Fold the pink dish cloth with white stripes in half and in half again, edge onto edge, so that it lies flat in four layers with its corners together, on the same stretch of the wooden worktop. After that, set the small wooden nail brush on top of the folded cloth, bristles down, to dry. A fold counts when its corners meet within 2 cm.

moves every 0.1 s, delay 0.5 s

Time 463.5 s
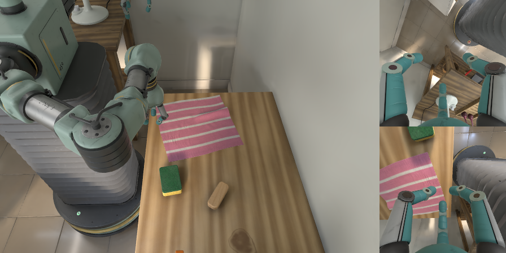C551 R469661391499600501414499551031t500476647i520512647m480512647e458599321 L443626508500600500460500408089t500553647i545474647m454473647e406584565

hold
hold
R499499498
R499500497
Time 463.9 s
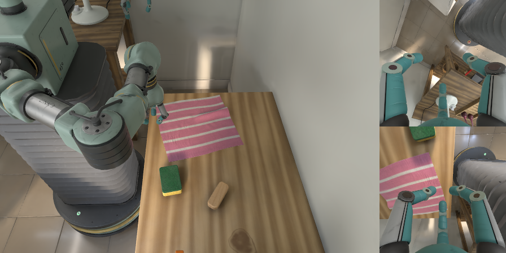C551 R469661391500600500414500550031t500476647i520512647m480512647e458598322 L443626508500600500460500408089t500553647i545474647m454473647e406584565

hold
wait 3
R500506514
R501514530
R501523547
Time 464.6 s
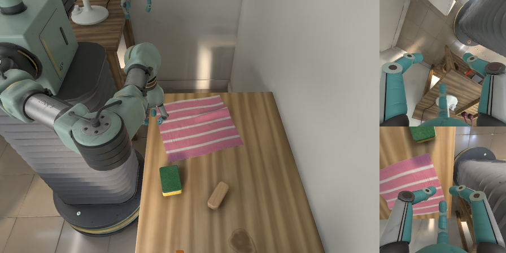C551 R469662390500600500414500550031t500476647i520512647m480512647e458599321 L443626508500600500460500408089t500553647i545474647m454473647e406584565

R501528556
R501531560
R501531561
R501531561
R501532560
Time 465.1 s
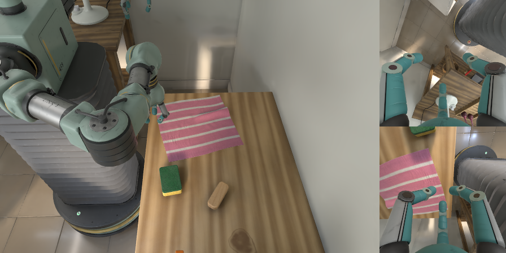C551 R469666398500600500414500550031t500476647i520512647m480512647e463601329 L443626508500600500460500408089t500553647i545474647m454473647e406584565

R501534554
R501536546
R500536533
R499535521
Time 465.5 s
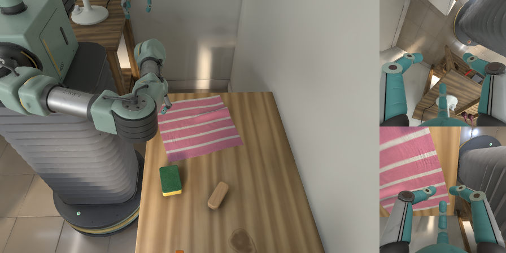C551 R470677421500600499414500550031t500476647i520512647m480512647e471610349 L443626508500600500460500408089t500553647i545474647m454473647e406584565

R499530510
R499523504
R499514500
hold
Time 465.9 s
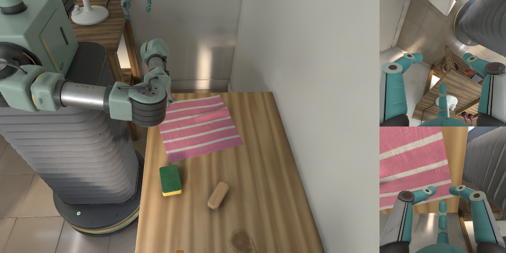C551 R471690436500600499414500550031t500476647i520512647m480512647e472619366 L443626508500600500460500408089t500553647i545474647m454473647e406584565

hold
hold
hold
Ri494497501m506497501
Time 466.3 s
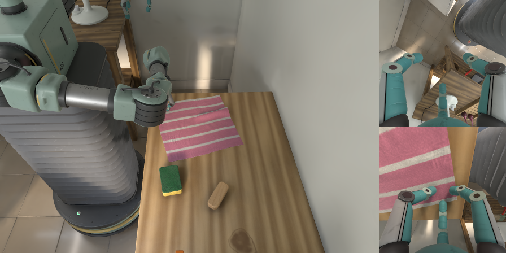C551 R471696438500600500414500550031t500477647i520512646m480512646e472624369 L443626508500600500460500408089t500553647i545474647m454473647e406584565

hold
Ri494497501m506497501
Ri494497500m506496500
Ri493496499m507496499
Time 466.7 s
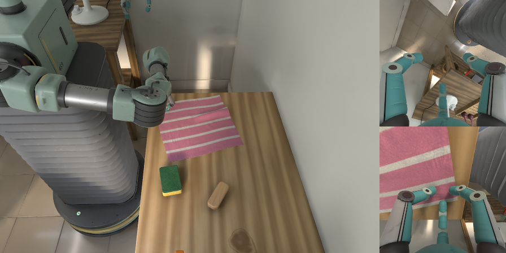C551 R471696438500600500414500550030t500477647i520511646m480512646e472624369 L443626508500600500460500408089t500553647i545474647m454473647e406584565

Ri493496499m507495499
Ri493496498m506496498
hold
hold
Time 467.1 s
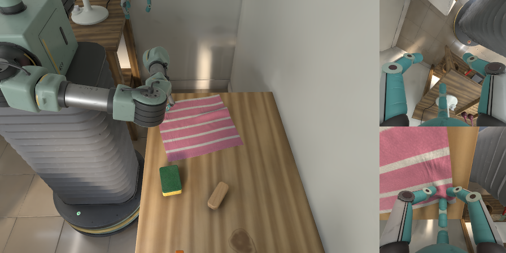C551 R471696438500600500414500550020t500477647i513507646m487508646e472625369 L443626508500600500460500408089t500553647i545474647m454473647e406584565

hold
R503492497500497501500m504499499
R509481494500492501500
R514470489500486501500
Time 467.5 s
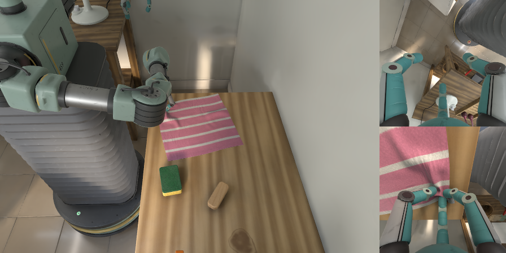C551 R471696438501600500414501550011t500478646i508503645m492503645e472625369 L443626508500600500460500408089t500553647i545474647m454473647e406584565

R516466485501482500500
R510475487501485500500
R505486491
hold
hold
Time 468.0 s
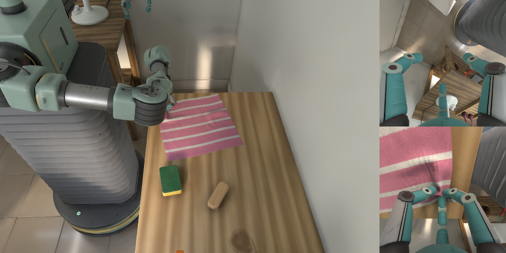C551 R474691436500600499409500542011t500476647i508503646m492503646e472621368 L444626508500600500460500408089t500553647i545474647m454473647e406584565

hold
hold
R504490489500492500500
R510482479500484500500
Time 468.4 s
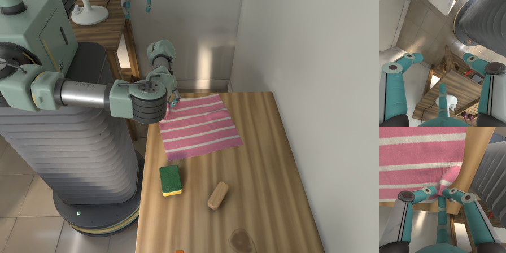C551 R476686433500600500405500532011t500476647i508503646m492503646e473615364 L443626508500600500460500408089t500553647i545474647m454473647e406584565

R514478469500477500500
R515479464500475500500
R514483461500475500500
R513486460500475500500
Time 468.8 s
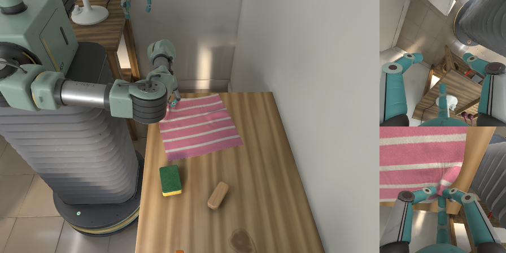C551 R477685432500600500404500528011t500476647i508503646m492503646e473615364 L443626508500600500460500408089t500553647i545474647m454473647e406584565

R511490458500475500500
R510493457500475500500
R509497456500475500500
R507501456500475500500
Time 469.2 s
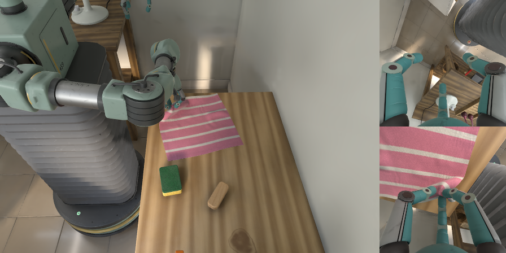C551 R482679421500600500400500500011t500476647i508503646m492503646e472607354 L443626508500600500460500408089t500553647i545474647m454473647e406584565

R505506457500475500500
R503510457500475500500
R502515459500475500500
R499519461499475500500
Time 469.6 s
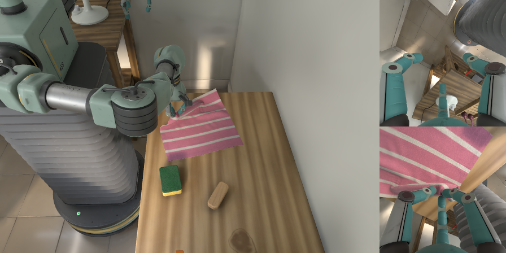C551 R486677407500600500404500472011t500476647i508503646m492503646e468602342 L443626508500600500460500408089t500553647i545474647m454473647e406584565

R496525465500475500500
R493528470500476500500
R491529478500481500500
R491526486500487499500
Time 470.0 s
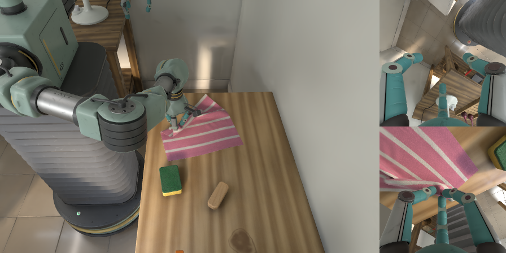C551 R488681393500600500416500446011t500476647i508503646m492503646e464602331 L443626508500600500460500408089t500553647i545474647m454473647e406584565

R493518492
hold
hold
hold
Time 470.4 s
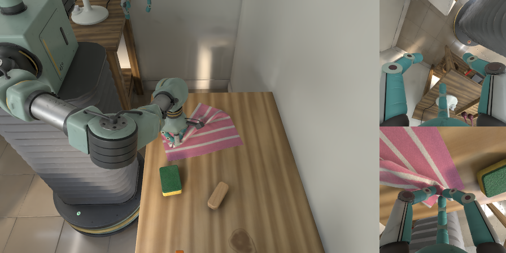C551 R486690384499600500432500426011t500476647i508503646m492503646e460605324 L443626508500600500460500408089t500553647i545474647m454473647e406584565

hold
Ri514510501m485511501
R499497500i516512501m483512501
R499488500m484511500
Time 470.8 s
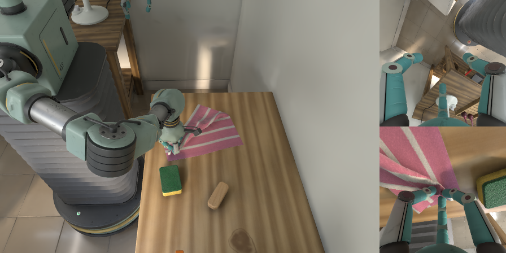C551 R485694383500600500435500424011t500476647i508503646m492503646e459608323 L443626508500600500460500408089t500553647i545474647m454473647e406584565

R500477501i505503500m495503500
R504465508i499499500m501499500
R509460518
R517466533
R523478544
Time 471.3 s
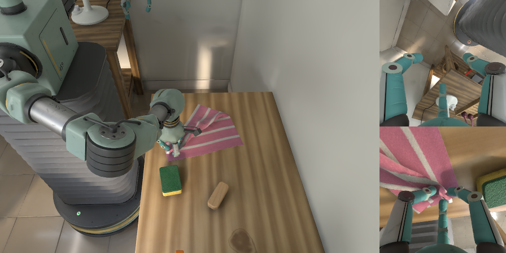C551 R485692383500600500435500424035t500476647i522513647m477514646e459607323 L443626508500600500460500408089t500553647i545474647m454473647e406584565

R527491552
R529497555500499500500
R529501556
R528501556
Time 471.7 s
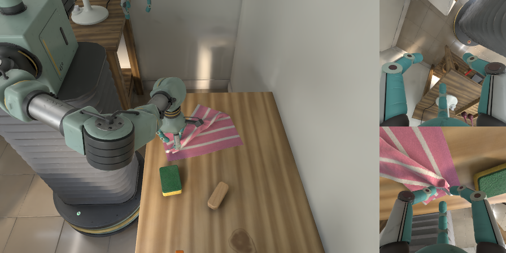C551 R488681389500600500435500424032t500476647i521512646m479512646e461601326 L443626508500600500460500408089t500553647i545474647m454473647e406584565

R528501555
R527501553
R525501549
R523501544
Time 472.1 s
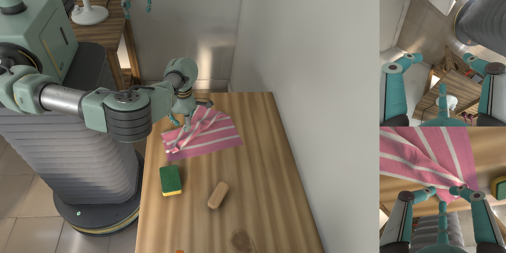C551 R497680405500600500435500424032t500476647i520512646m479512646e469601344 L444626508500600500460500408089t500553647i545474647m454473647e406584565

R519500537
R515500529
R509499518
hold
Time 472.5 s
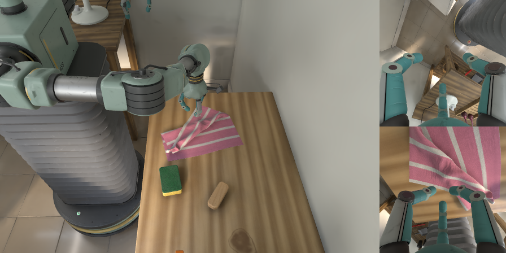C551 R506681423500600500436499423031t500476647i520512646m479512646e473603364 L443626508500600500460500408089t500553647i545474647m454473647e406584565

hold
hold
R499499499
hold
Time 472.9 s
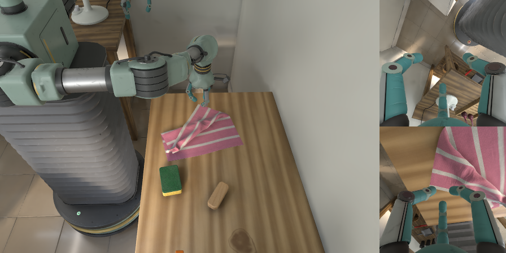C551 R512681435500600500436500424031t500476647i520512646m479512646e473605378 L443626508500600500460500408089t500553647i545474647m454473647e406584565

R499506499
R499518499
R498530499
R498535499
R498534499
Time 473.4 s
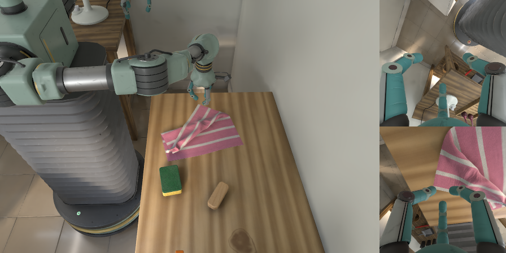C551 R513681435500600500436500424031t500476647i520512646m479512646e473605378 L443626508500600500460500408089t500553647i545474647m454473647e406584565

R499528498
R499519498
hold
hold
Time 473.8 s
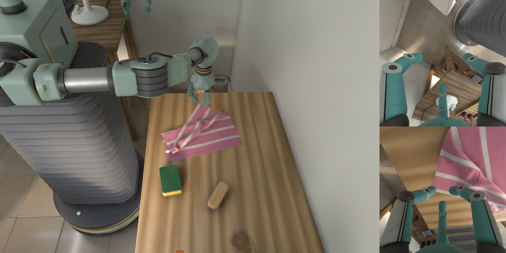C551 R512689435500600500436500423031t500476647i520512646m479512646e473611380 L443626508500600500460500408089t500553647i545474647m454473647e406584565

hold
hold
Rt500509501m506497501
Rt500508501
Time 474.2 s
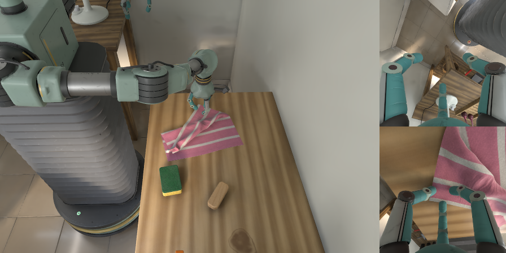C551 R513696435500600500436500424031t500477646i520512646m480512646e473615381 L443626508500600500460500408089t500553647i545474647m454473647e406584565

R498504498t500509501m506497501
Rt500512498m507496500
Rm507495499
Rt500507498m508495498
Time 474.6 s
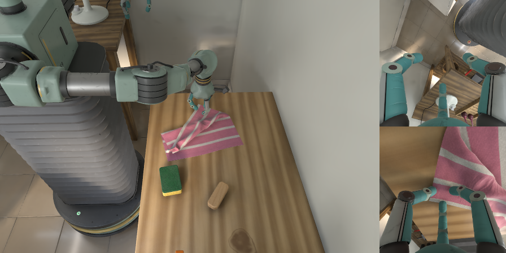C551 R513696435501600500436501423029t500479647i520512646m481511646e473616381 L443626508500600500460500408089t500553647i545474647m454473647e406584565

Rm507496498
hold
hold
R501492495501496499500
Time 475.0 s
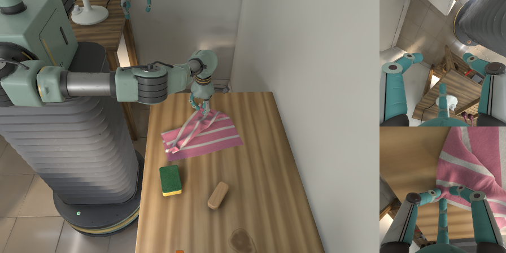C551 R513696435501600500436501424012t500493646i520511646m490506646e473616381 L443626508500600500460500408089t500553647i545474647m454473647e406584565

R504480491501492498500
R509469484503487496500
R512465479504484494500
R509474482503486495500
R505485489
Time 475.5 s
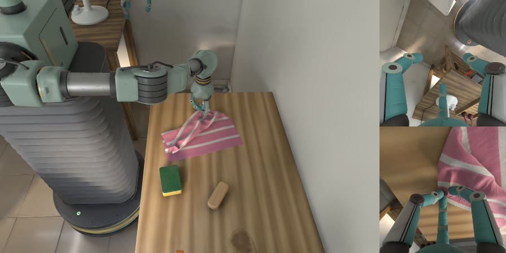C551 R513696435501600500437501422011t500493646i520511646m491506647e473615381 L443626508500600500460500408089t500553647i545474647m454473647e406584565

hold
hold
hold
hold
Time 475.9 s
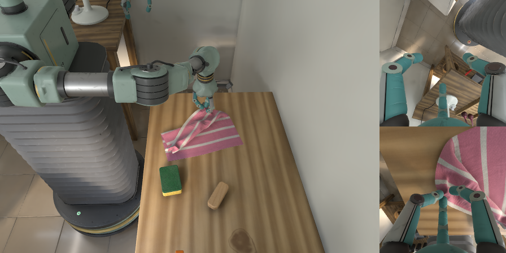C551 R517686429506600504450507413011t500493646i520512646m491506647e474609372 L443626508500600500460500408089t500553647i545474647m454473647e406584565

R506491488502493497500
R515483477504486495500
R522479467505481493500
R525480463505478493500
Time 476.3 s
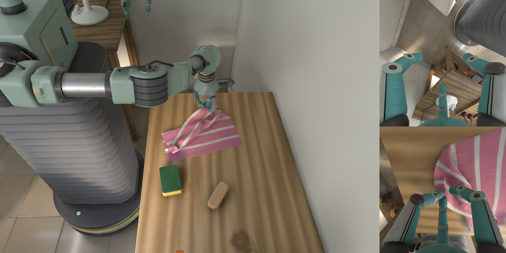C551 R517686429506600504452507413011t500493646i520512646m491506647e474608371 L443626508500600500460500408089t500553647i545474647m454473647e406584565

R526484462505478492500
R527488461505478492500
R527493461505478492500
R527497460505478492500
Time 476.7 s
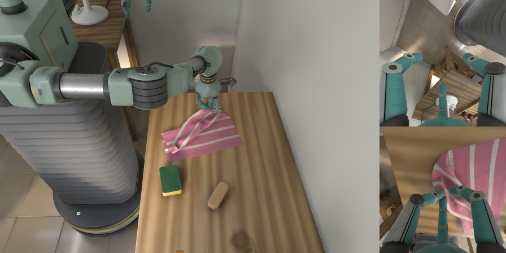C551 R522681422510599510466512407011t500493646i520512646m492506647e473606365 L443626508500600500460500408089t500553647i545474647m454473647e406584565

R528503460505478492500
R527508461505478492500
R525515464505478492500
R521521468505479492500
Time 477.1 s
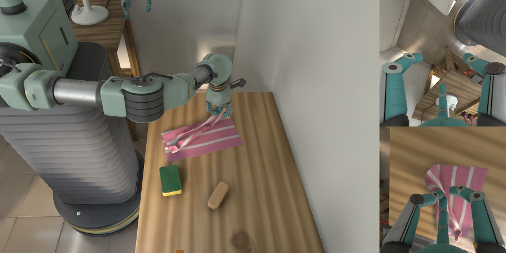C551 R532678410515597518492520402011t500493646i520512646m492506647e472605354 L443626508500600500460500408089t500553647i545474647m454473647e406584565

R515525477504483494500
R509524485502489495500
R503517493501494497500
R500508497
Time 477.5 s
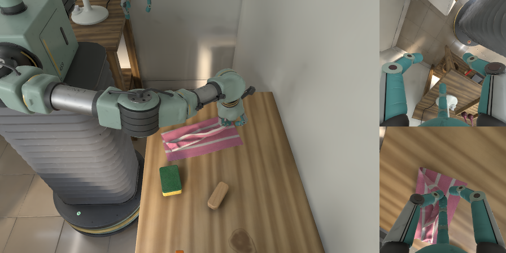C551 R541681398518594528518525405011t500493646i520512646m492506647e470610348 L443626508500600500460500408089t500553647i545474647m454473647e406584565

hold
hold
hold
hold
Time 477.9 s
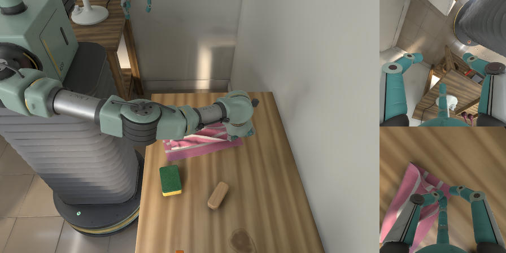C551 R545689394518593533531527409011t500493646i520512646m492506647e470618349 L443626508500600500460500408089t500553647i545474647m454473647e406584565

hold
R498498500
hold
hold
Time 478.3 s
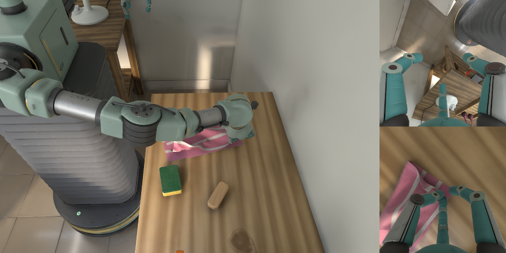C551 R545689394518592533532527409011t500493646i520512646m492506647e470619349 L443626508500600500460500408089t500553647i545474647m454473647e406584565

R498498499
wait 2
Rt500484501i498499500m489505500
R498497499t500478500i500500501m485508499
R498488500498500501500i500501500m485508500
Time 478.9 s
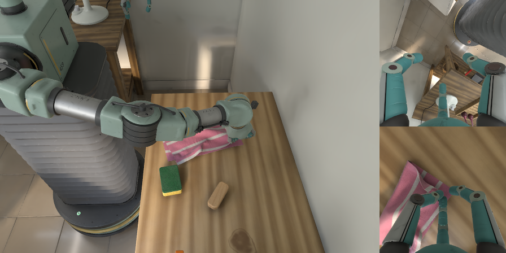C551 R545689394518593533532527409011t500493646i520512646m492506647e470618349 L443626508500600500460500408089t500553647i545474647m454473647e406584565

R496479501496499503500t500494500i501501500m493504500
R490474505491499505500t500502501m499500501
R482476509486498507500
R475484513482498509500t500502500
R471491515481498510500m501500500
R470497515482498510500
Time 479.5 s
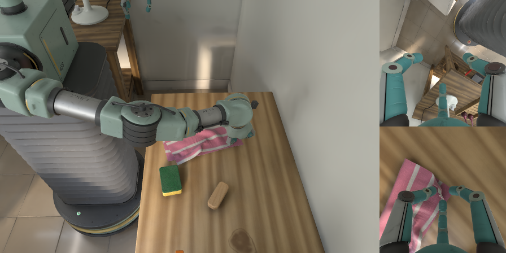C551 R545687394518593532531526409034t500473646i520512647m479512646e470616349 L443626508500600500460500408089t500553647i545474647m454473647e406584565

R472499513484498509500
R480500508489499506500
hold
R495499500
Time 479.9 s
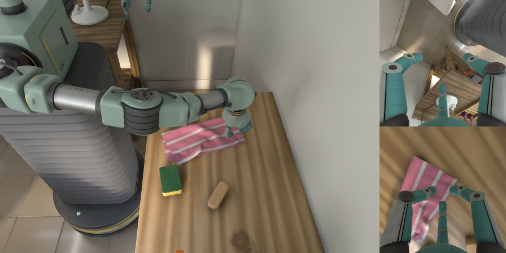C551 R538681397508599515532512406032t500476647i520512647m479512647e472608355 L443626508500600500460500408089t500553647i545474647m454473647e406584565

hold
hold
hold
R510501499504500494500
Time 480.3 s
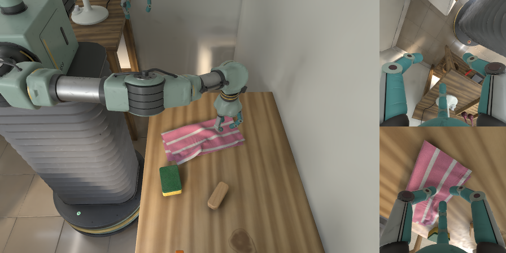C551 R531681401500600501533501406032t500476647i521512647m479512647e473605362 L443626508500600500460500408089t500553647i545474647m454473647e406584565

R522504498509499489500
R531507496513499484500
R535508496515499482500
R536508496516500481500
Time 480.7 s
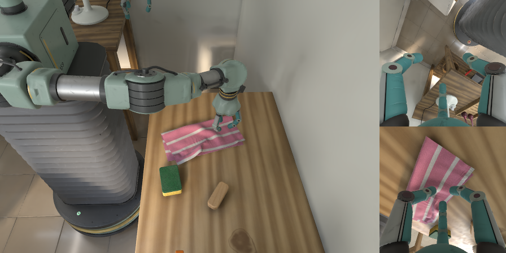C551 R531681400500600500533500406032t500476647i521512647m479512647e473605362 L443626508500600500460500408089t500553647i545474647m454473647e406584565

R536509498516500482500
R532514498515500482500
R527520498514499483500
R517523497510500488500
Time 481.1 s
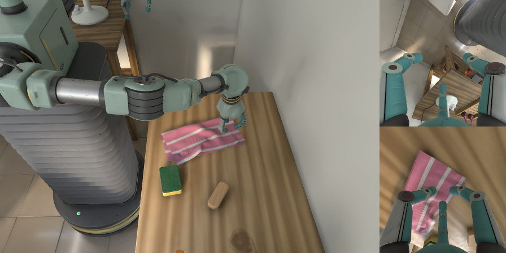C551 R540683400514598512534507406032t500476647i521512647m479512647e472609357 L443626508500600500460500408089t500553647i545474647m454473647e406584565

R508522497
R502515495502500497500
R501507492
R501502489
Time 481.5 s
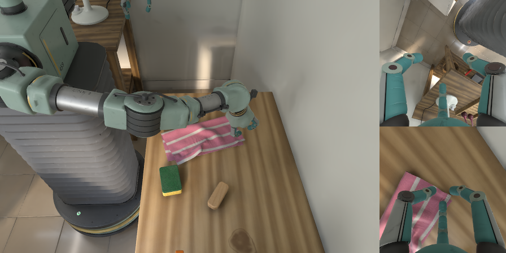C551 R552688401533590529537516408032t500476647i521512647m479512647e471618353 L443626508500600500460500408089t500553647i545474647m454473647e406584565

R501497487
R499489490
R496479493
R485471493499500502500
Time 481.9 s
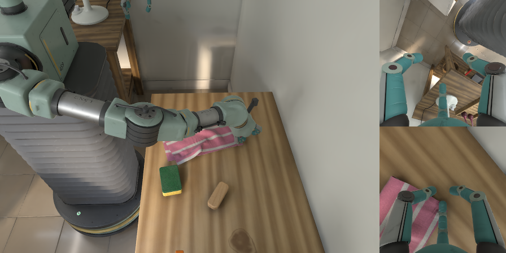C551 R555694399538586533538518409031t500476647i521512647m480512646e470624352 L443626508500600500460500408089t500553647i545474647m454473647e406584565

R471470490498501504500
R456477485496501507500
R445486482495501510500
R440494480494502513500
